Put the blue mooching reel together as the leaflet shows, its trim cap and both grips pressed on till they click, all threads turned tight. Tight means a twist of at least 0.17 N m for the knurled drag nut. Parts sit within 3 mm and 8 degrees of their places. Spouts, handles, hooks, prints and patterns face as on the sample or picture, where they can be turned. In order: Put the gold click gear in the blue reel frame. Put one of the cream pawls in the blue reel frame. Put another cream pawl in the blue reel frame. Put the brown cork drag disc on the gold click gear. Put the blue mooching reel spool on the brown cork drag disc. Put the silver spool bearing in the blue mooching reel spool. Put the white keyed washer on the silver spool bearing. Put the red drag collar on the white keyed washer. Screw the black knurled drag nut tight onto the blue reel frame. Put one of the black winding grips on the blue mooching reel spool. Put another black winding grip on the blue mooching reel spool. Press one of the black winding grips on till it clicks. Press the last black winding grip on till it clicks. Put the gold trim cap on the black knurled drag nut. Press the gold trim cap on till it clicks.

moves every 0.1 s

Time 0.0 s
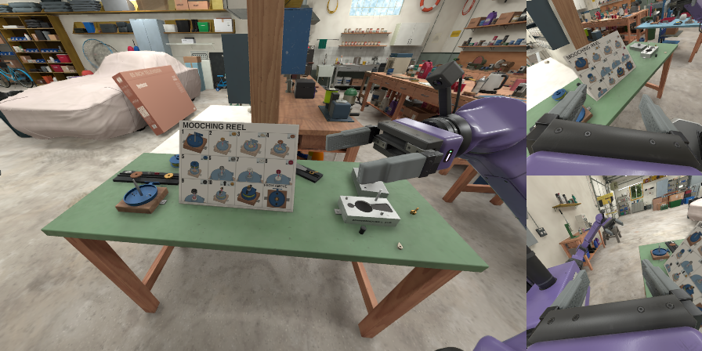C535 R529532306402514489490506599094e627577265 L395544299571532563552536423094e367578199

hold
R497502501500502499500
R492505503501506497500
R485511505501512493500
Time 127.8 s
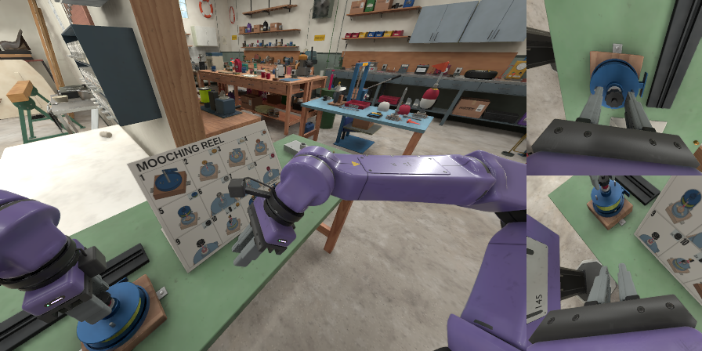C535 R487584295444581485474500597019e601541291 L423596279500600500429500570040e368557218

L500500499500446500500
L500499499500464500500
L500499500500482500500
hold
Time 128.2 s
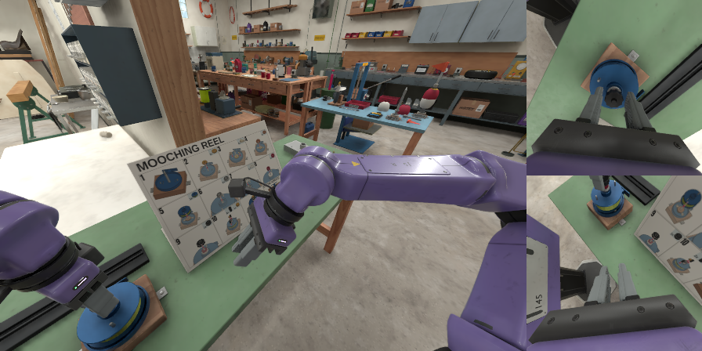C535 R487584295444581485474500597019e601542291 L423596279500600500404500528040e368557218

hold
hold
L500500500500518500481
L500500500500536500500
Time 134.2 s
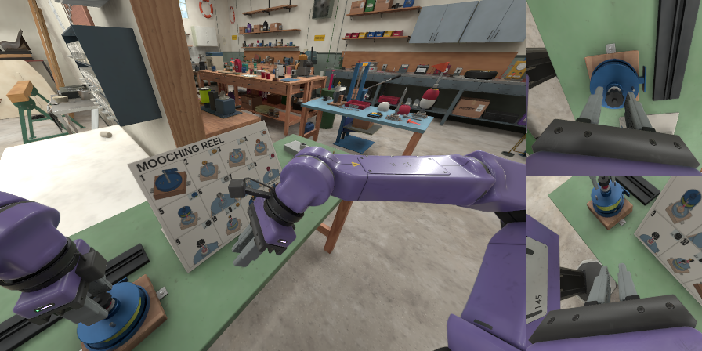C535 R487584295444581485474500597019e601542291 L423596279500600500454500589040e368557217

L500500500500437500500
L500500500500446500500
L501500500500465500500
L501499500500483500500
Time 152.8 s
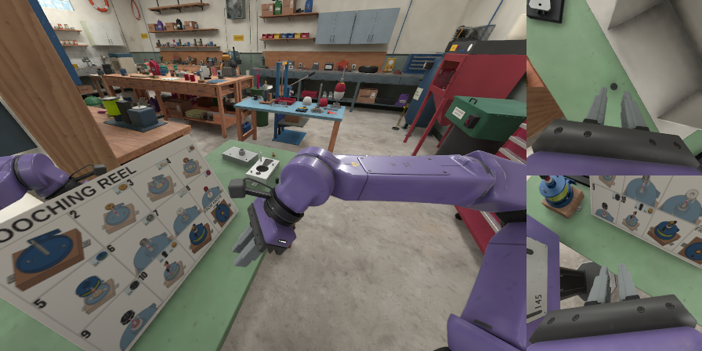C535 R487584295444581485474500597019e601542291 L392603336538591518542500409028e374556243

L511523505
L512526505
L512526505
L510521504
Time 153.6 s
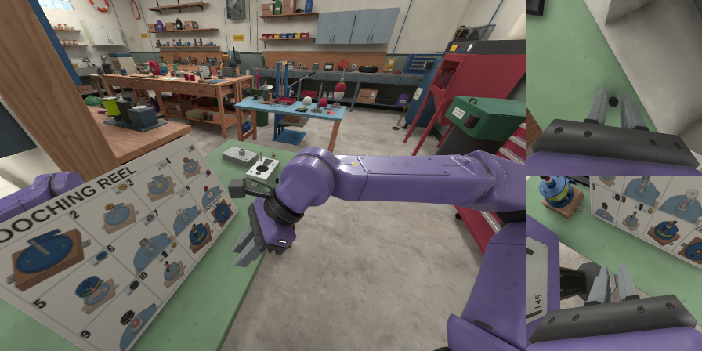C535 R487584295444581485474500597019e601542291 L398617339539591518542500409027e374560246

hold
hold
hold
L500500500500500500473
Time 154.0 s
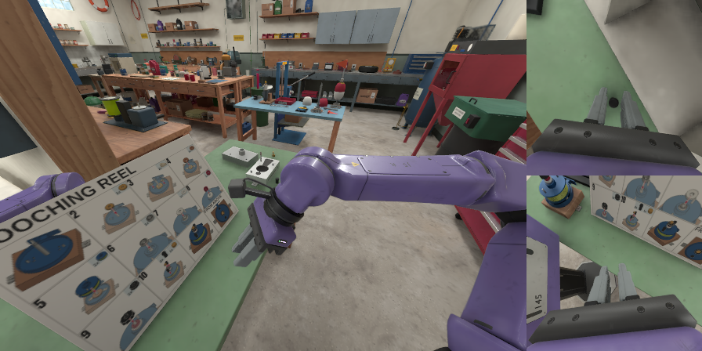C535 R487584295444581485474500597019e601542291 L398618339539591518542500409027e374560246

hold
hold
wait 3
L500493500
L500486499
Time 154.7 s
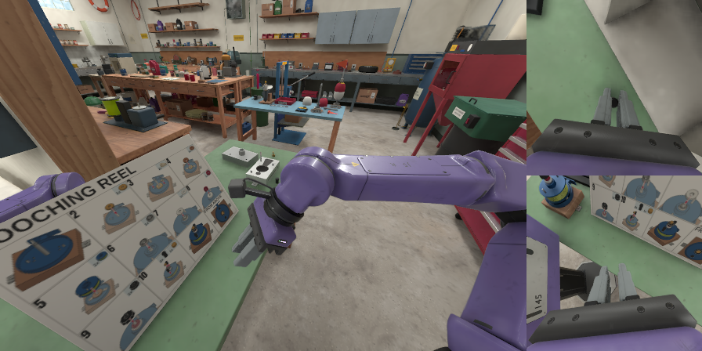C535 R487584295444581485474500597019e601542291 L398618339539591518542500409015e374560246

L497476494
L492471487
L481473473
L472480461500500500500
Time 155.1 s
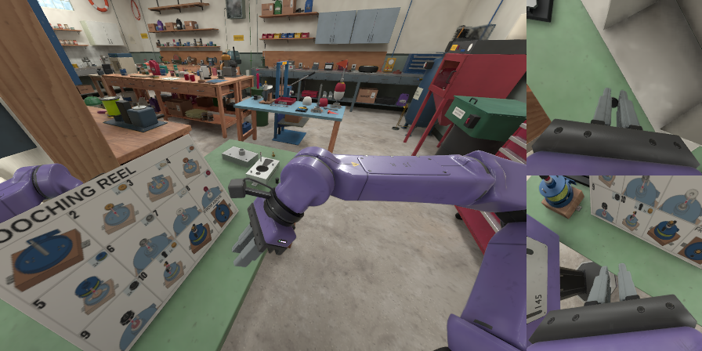C535 R487584295443581485474500597019e601542291 L396609335538591518542500409015e373557241

L468489456
L470495459
L477498468
L483499476
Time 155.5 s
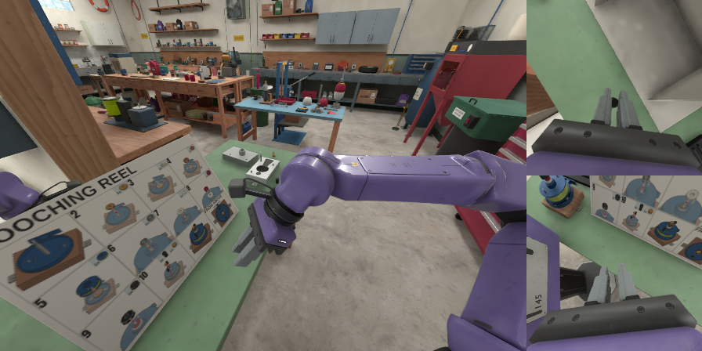C535 R487584295444581485474500597019e601542291 L385606321539590519542501409015e369560227

L490499485
L494499491
hold
hold
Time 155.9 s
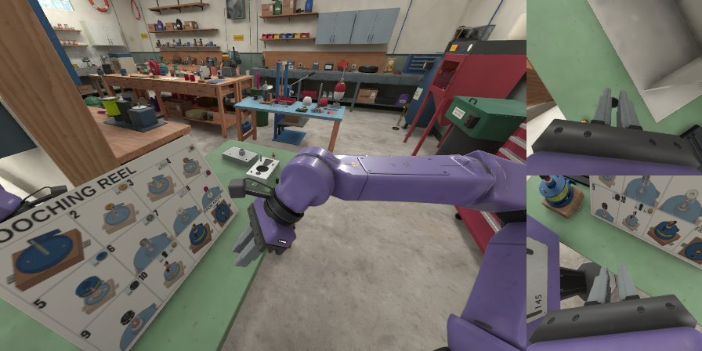C535 R487584295444581485474500597019e601542291 L382605317538591518542500409015e368562224

hold
B500500501
L500500500 B498500507
B496500519
L499500499 B493500532
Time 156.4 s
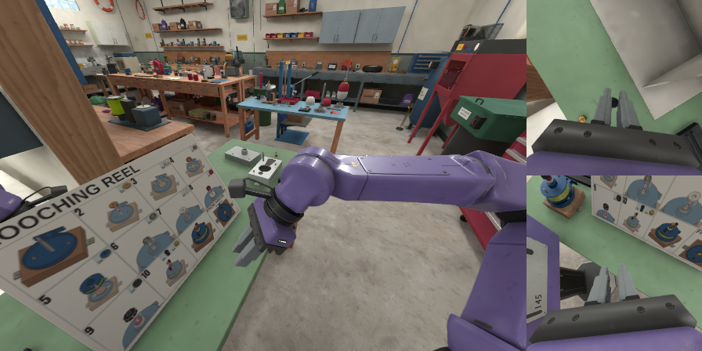C535 R487584295443581485474501597019e600542290 L382605317538591518542500409015e367561223

B491500543
L498500498 B489500554
R499500499 B488499562
B487499569
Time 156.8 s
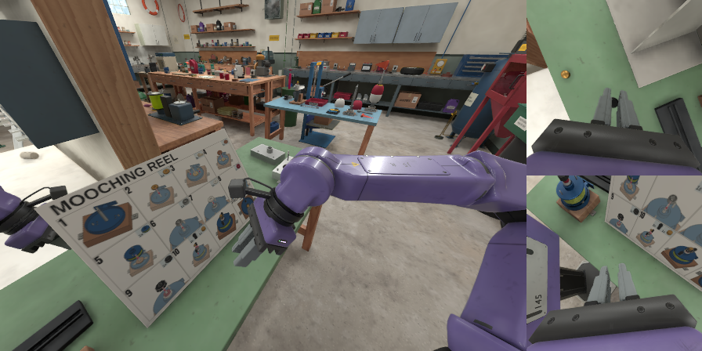C535 R487584295444581485474500597019e599542293 L382605317538591518542500409015e367562219

B486499574
L500500499500499500500 B486499576
B486499577
B487499574
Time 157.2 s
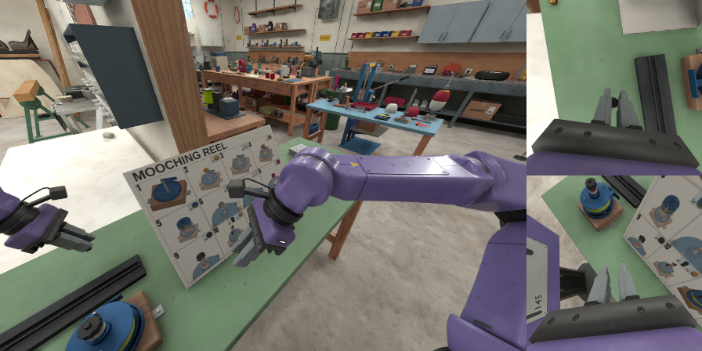C535 R486584295444581485474500597019e601541291 L382606317538591518543500409015e368562223

B488499569
B489499561
B491499552
B493499540
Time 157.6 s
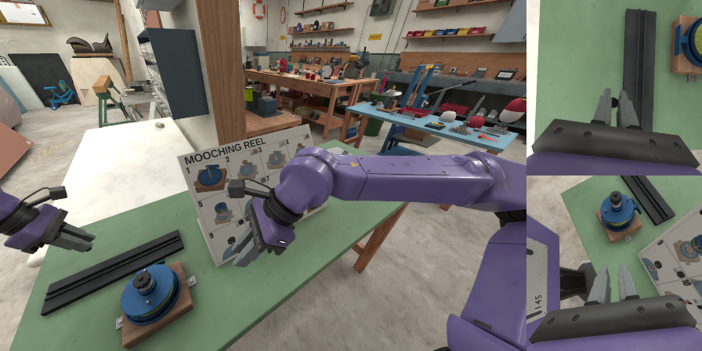C535 R486584295444581485474500597019e601541291 L382606317538590518543500410015e368562223

L501499501 B496499527
R501500501 B499499514
R502500501 L502500502500501500500
hold
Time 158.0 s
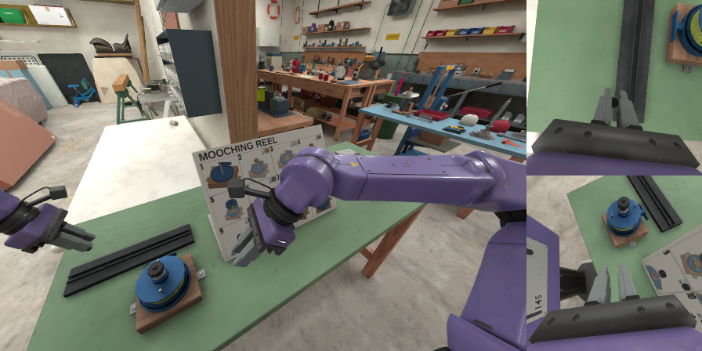C535 R487584295444581485474500597019e601541291 L382605317538591518542500409015e367562223

L501500501
hold
hold
hold
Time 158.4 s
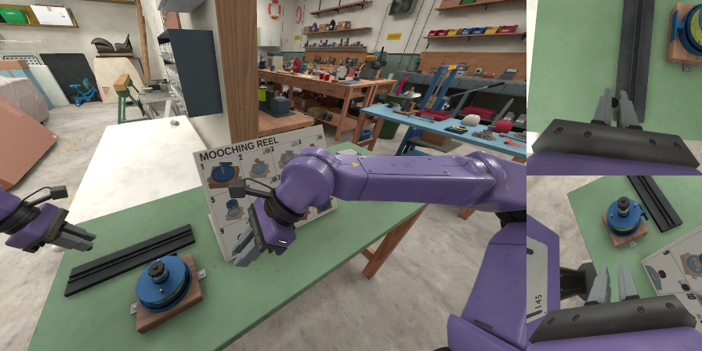C535 R487584295444581485474500597019e601542291 L382605317539590518542500409015e368562224

hold
L506498499500496500500 B500500500
L512496498500490500500
L521494496500482500500
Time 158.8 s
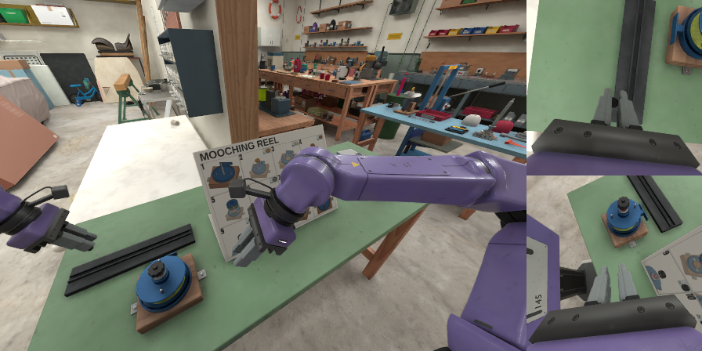C535 R487584295444581485474500597019e601542291 L384605317538590520546500411015e367562222

L528491495500476500500
L538489493500468500500
L545486492500462500500
L549486490500458499500
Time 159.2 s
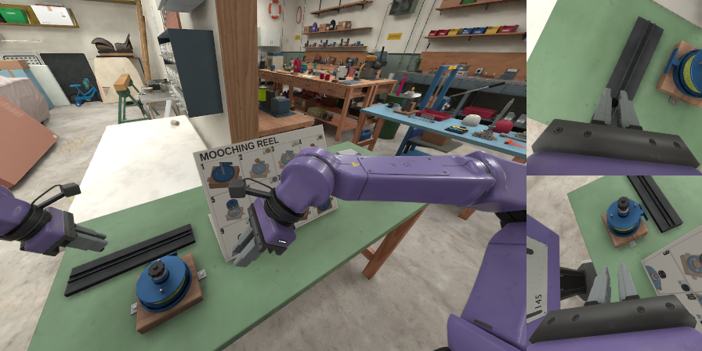C535 R487584295444581485474500597019e601542291 L396602315528591531574501433015e366565216

L550485489500456499500
L550485489500456499500
L550485488500456499500
L550486488500456499500
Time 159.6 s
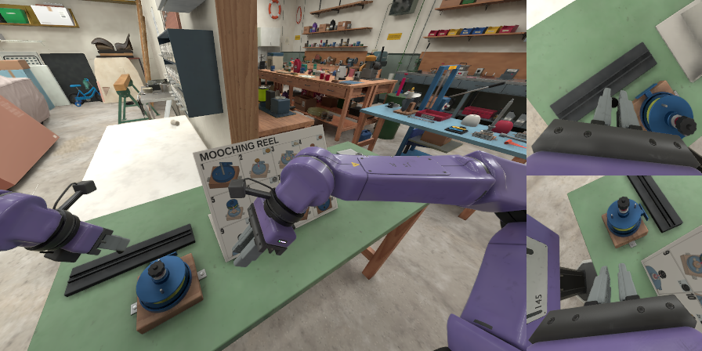C535 R487584295444581485474500597019e601542291 L411597311511591541596501473015e367561216

L549487487500456500500
L545489488500460500500
L539491489500465499500
L530495492500473499500
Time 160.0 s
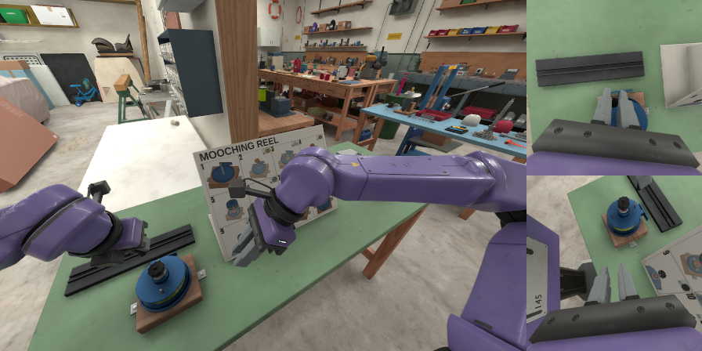C535 R487584295444581485474500597019e601542291 L428592307489590542597501523015e374546228

L521499493500480499500
L512503496500489499500
L505504498
L501503500
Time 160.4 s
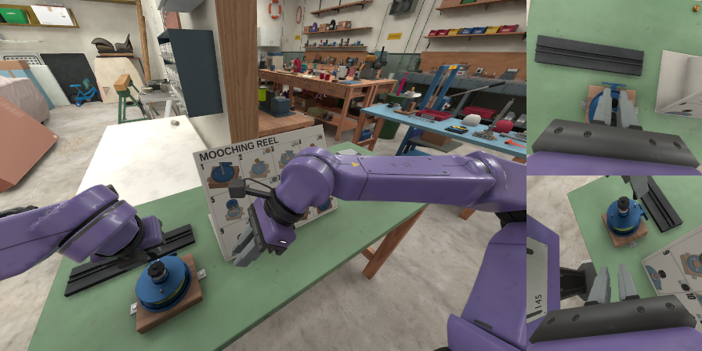C535 R487584295444581485474500597019e601542291 L435592305481590538590500544015e378540233

hold
L500500500499499500500
L500500500
hold
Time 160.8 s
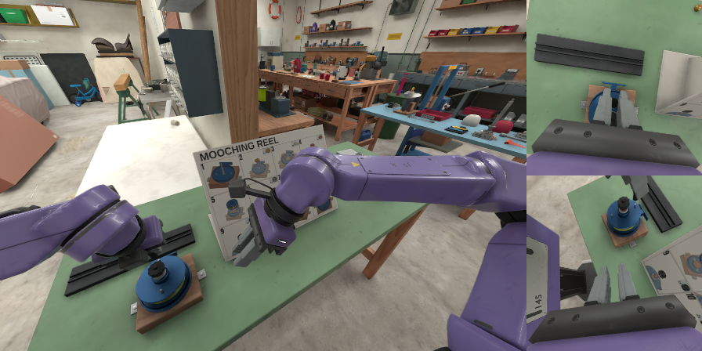C535 R487584295444581485474500597019e601542291 L435593305481591538589500545015e379540233

hold
L501502500
L501504501
L502507501
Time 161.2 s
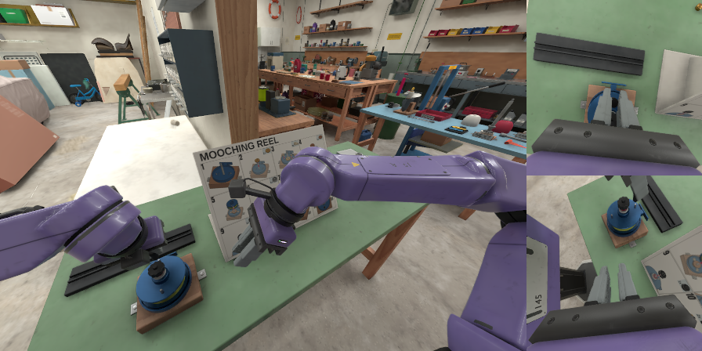C535 R487584295444581485474500597019e601542291 L435593305481591537589500545015e379540234

L501508501
L501509501
L500509500
L500510500
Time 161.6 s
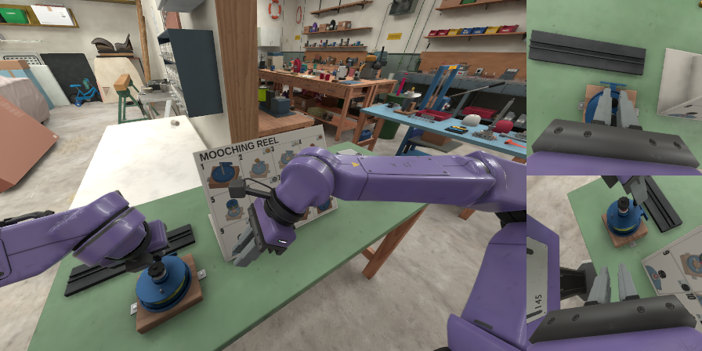C535 R487584295444581485474500597019e601542291 L436597305481591537589500545015e379541235

L500510500
L500508500
L500506500
hold
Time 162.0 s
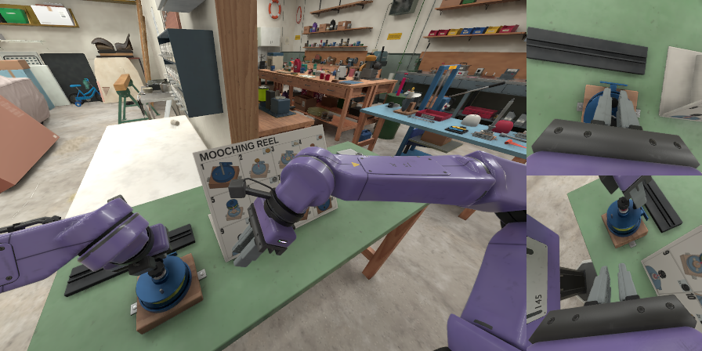C535 R487584295444581485474500597019e601542291 L435599305481591538589500545015e378542236

hold
L500501500500500500510
L500501500500500500509
L500501500
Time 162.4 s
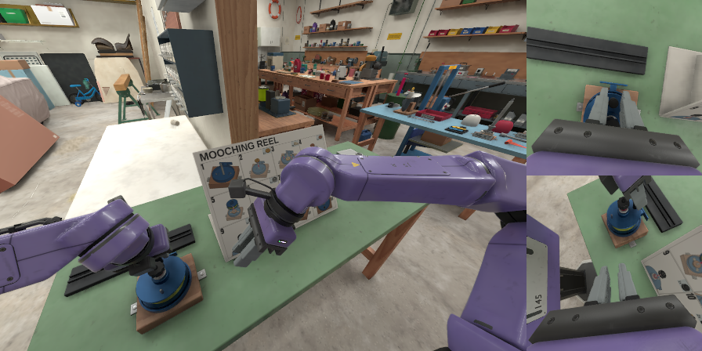C535 R487584295444581485474500597019e601542291 L435600305481591538589500545024e378542236

hold
R501499500500501500532 L500499499
R506499503500503500500 L500493499
R512498508500507501500 L500486498
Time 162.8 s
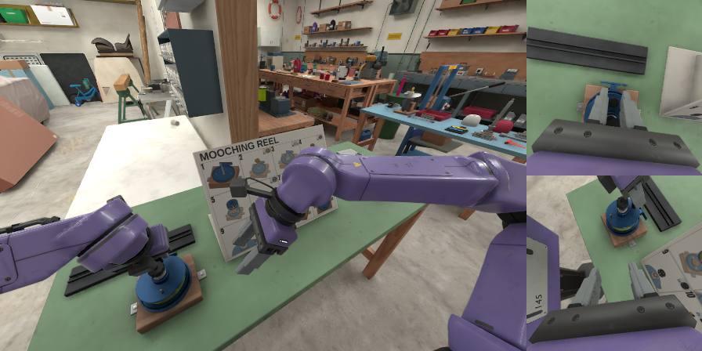C535 R488584295443581486476500597051e601542290 L436599305481591538589500545024e378542235

R522497514500513502500 L495477501502501501500
R531496520500519502500 L488473504503502502500
R541496527500525502500 L473476514507504504500
R549496532500530502500 L459484524509505505500
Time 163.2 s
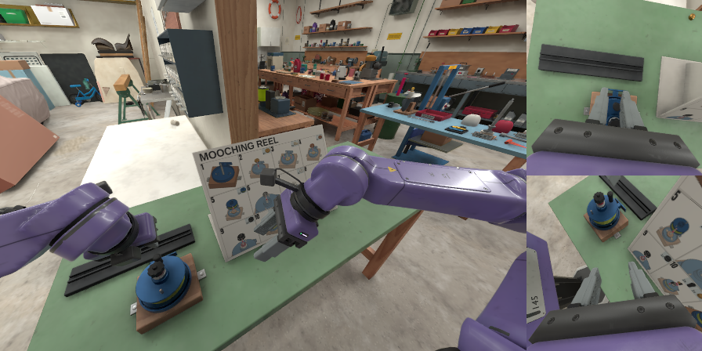C535 R499583303439579500500500600051e611548284 L430590308480588543591500542024e377541231

R554497536500534503500 L449492531511506505500
R556499537500535503500 L446496534512506505500
R558500537501535503500 L445499534513506505500
R559502537501535502500 L446500534513507505500
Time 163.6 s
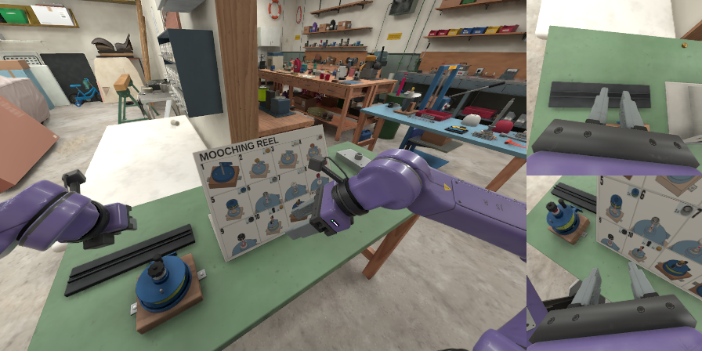C535 R519582315441576525540501592051e623565272 L411589319479580556594500535024e371549224

R559503537502535502500 L446501534513507505500
R559504537502535502500 L447502534512506505500
R560504537502535502500e505536479 L451503531512505504500
R562505537502535501500e503531481 L457502527511505504500
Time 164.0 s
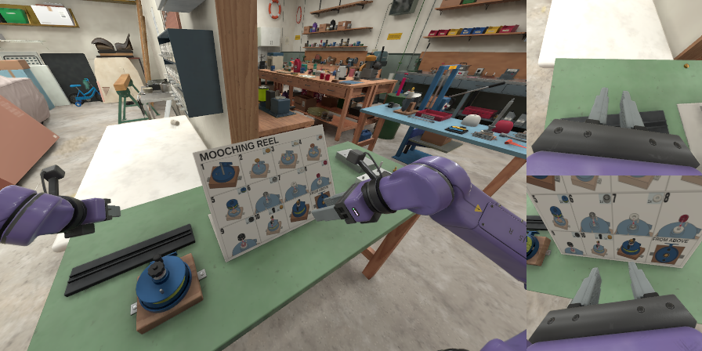C535 R537583327451574546570501572051e627583264 L396589330480571567596500529024e368558219

R563507536503535501500e501524481 L467501520509504503500
R563507535503535500500 L475500515506503502500
R563509534503535500500 L485500510504502501500
R563509534503535500500 L492500506
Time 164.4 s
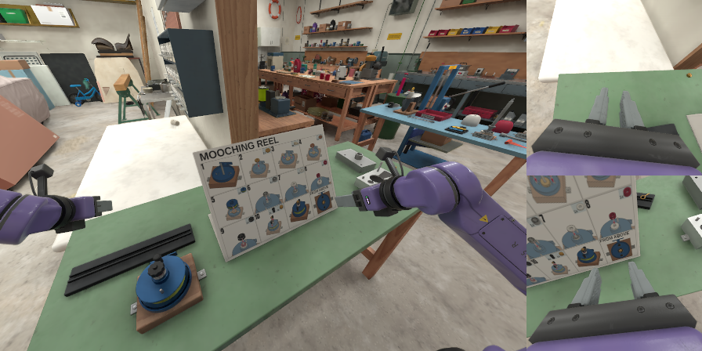C535 R561586340477572566595501533051e628590258 L385589336481565574597500524024e367562217

R563510534504535500500
R563511533504535500500
R563512532503535499500 L500500500
R562514531503534499500
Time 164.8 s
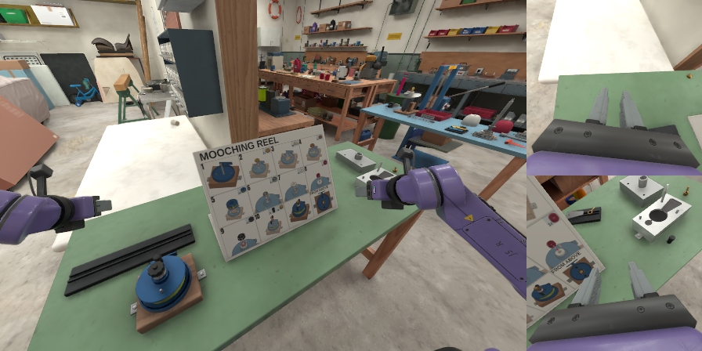C535 R580589350502569572600501497051e628592256 L385589336481564574597500524024e367563217

R562514530503534498500
R562516529504534498500
R561517529504533498500
R559519528503532498500
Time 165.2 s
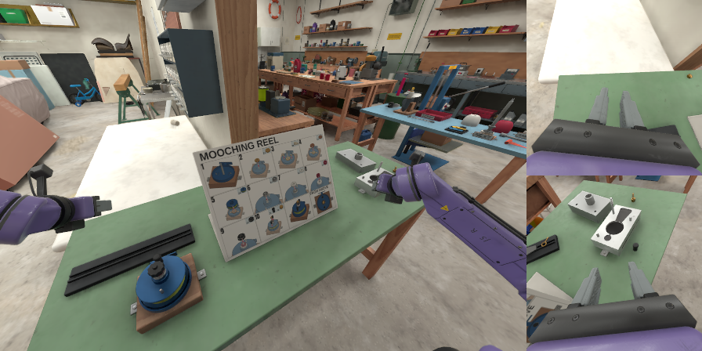C535 R601595361531566568591501458051e628588258 L385589336481564574597500524024e367563217

R553519525503528498500
R546518521502524497500
R534517516502517498500
R523514512501511498500
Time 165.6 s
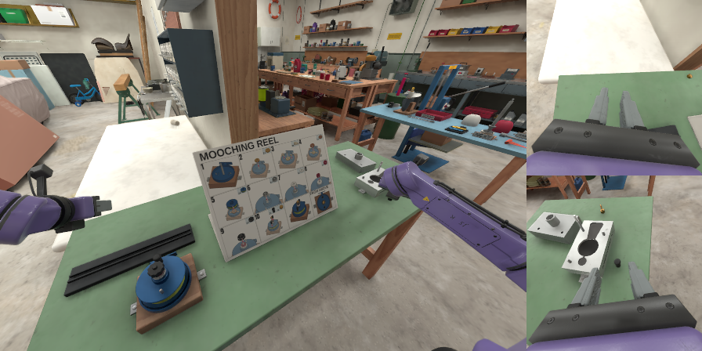C535 R619602369552564556573501432051e627583263 L385589336481564574597500524024e367563217

R512510507500506499500
R506506504
hold
hold
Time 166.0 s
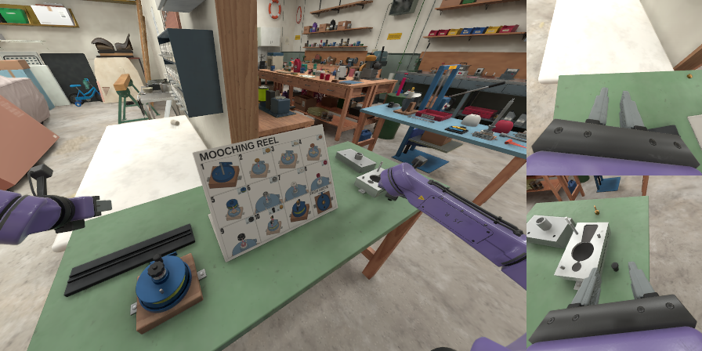C535 R621605370555563554570500429051e627581265 L385589336481564574597500524024e367563217

hold
R503505503501500500477
R507511507
R512519512
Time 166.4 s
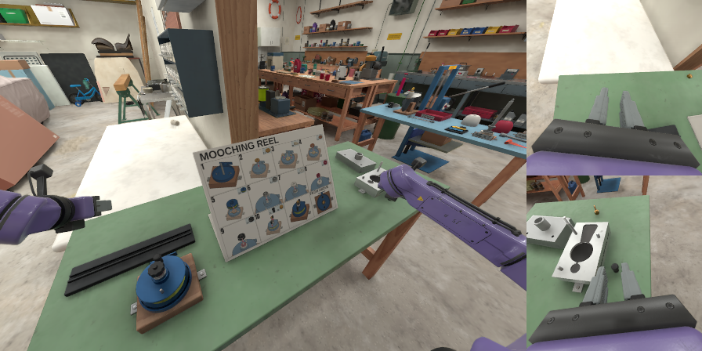C535 R623607372555563555570500429028e627581265 L385589336481564574597500524024e367563217

R515524516
R515524515
R512520513
R508514508
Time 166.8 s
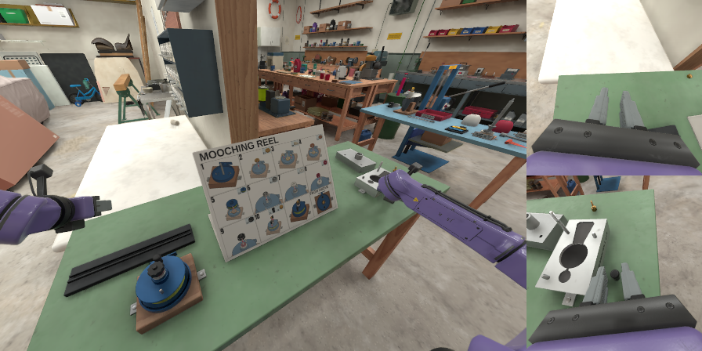C535 R628615377555563555570500429028e626580268 L385589336481564574597500524024e367563217

R505510505
R503506503
hold
hold
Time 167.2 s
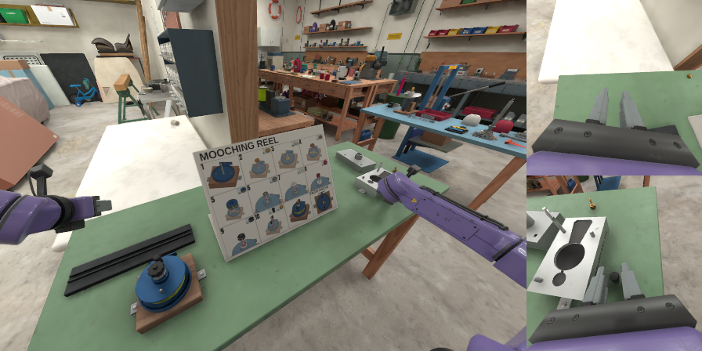C535 R629617378555563555570500429028e626579268 L385589336481564574597500524024e367563217

R500500500
R500500500500500500473
hold
hold
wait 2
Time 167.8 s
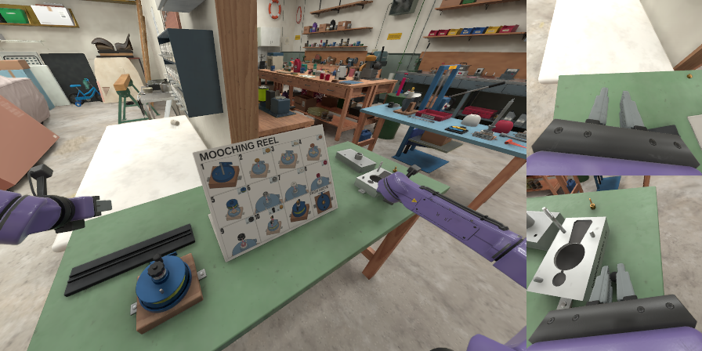C535 R629617378555563555570500429014e626579269 L385589336481564574597500524024e367563217

hold
R500493500
R499485500
R496472499500499500500
R490464499500498500500
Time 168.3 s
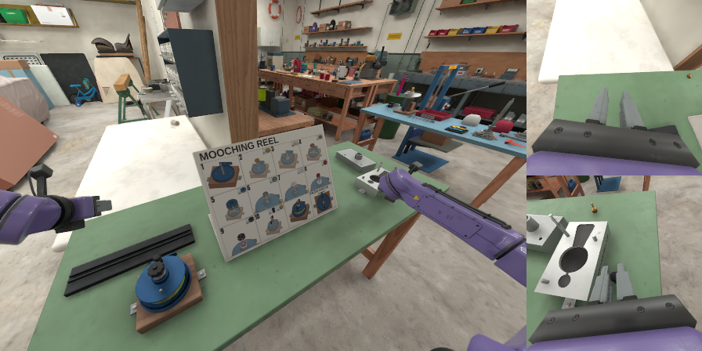C535 R628613378555563555571500429014e626579268 L385589336481564574597500524024e367563217

R476459497500496500500
R460460496500493500500
R446467493500490500500
R438475490500489500500
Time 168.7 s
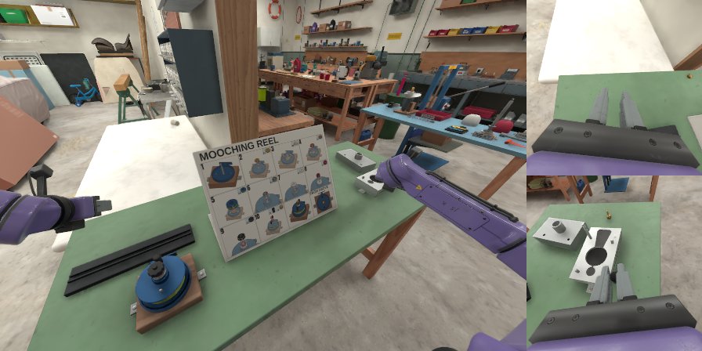C535 R617599376551563559576500435014e626577270 L385589336481564574597500524024e367563217

R434482487500488500500
R433486486500488500500
R433490484500487500500
R433492483500487500500
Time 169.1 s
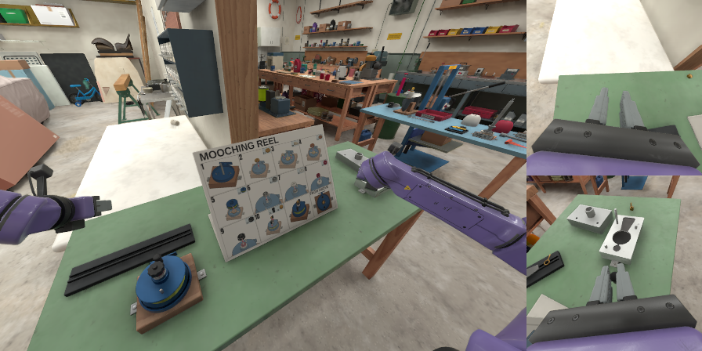C535 R594593372542562566584500446014e624573273 L385589336481564574597500524024e367563217

R432494481500487500500
R433495480499487500500
R433496478499487501500
R433496477499486501500
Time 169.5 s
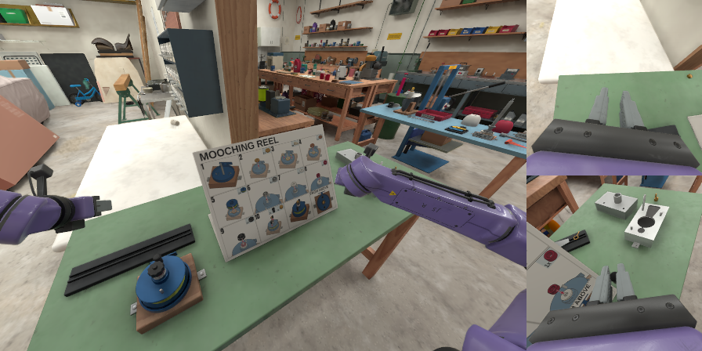C535 R570591365531563571592500460014e621566278 L385589336481564574597500524024e367563217

R433497475500486501500
R434498474500486500500
R435498473500487500500
R435498473500487500500
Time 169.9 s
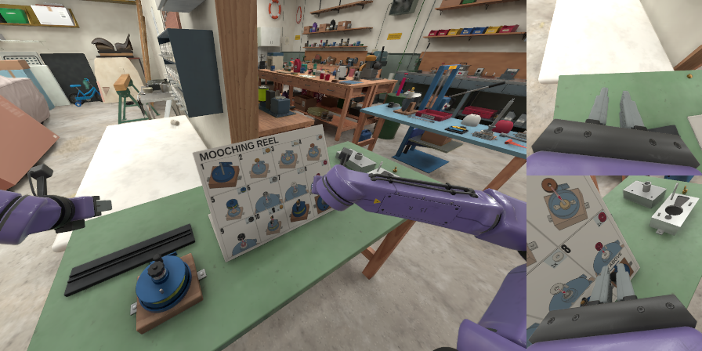C535 R547590356520562576597500475014e615557284 L385589336481564574597500524024e367563217

R435499472500486501500
R435499470499486501500
R436499469499486501500
R436499468499486500500
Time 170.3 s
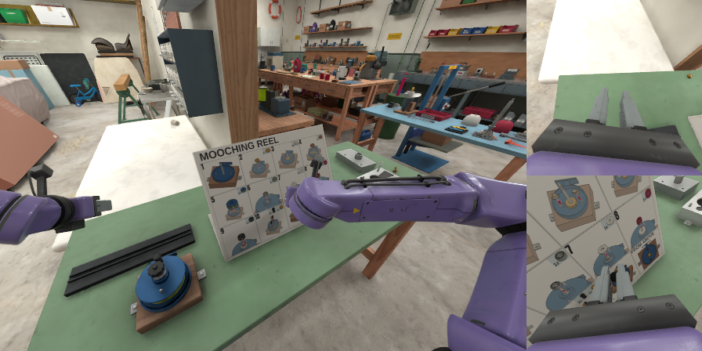C535 R525589346507563578600500491014e604548292 L385589336481564574597500524024e367563217

R436500467500486500500
R437500465500486501500
R438500464500487501500
R438500463499487501500
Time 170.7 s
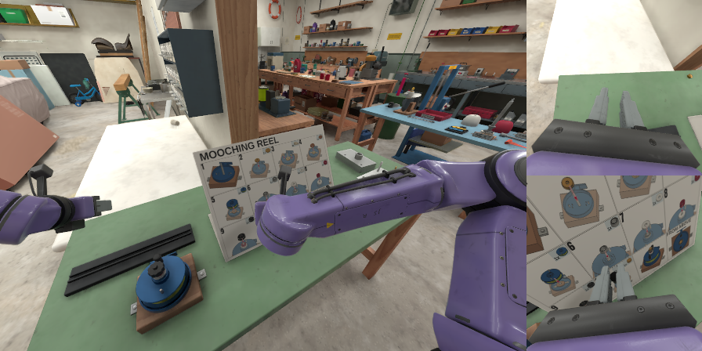C535 R503589334495562578600500507014e588540299 L385589336481564574597500524024e367563217

R439500463499486501500
R439500461499486501500
R440500460500486501500
R441501459500486501500
